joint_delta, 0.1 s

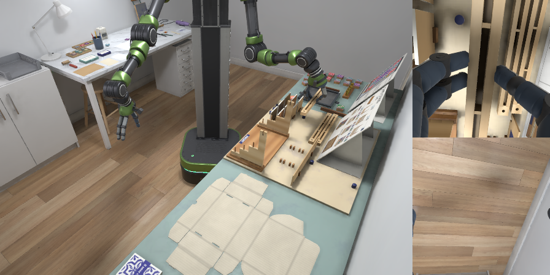R joints 10 53 22 2 -104 3, 691 -325 137, 19 -3 -98, 96 -22 19, 126, tips 0 -75 146, 12 74 147, -12 74 147. L joints 41 7 101 -20 -72 -165, 404 581 175, -14 9 -99, 50 86 1, 20, tips 0 19 144, 12 -18 146, -12 -18 147. Torso joints 698. Base. Camera 1711 167 914, -78 -10 -61, -10 99 -3

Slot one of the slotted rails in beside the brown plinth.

R500500501500500500500 L490532594503375464485t500476489i500520492m500522491 B500500500
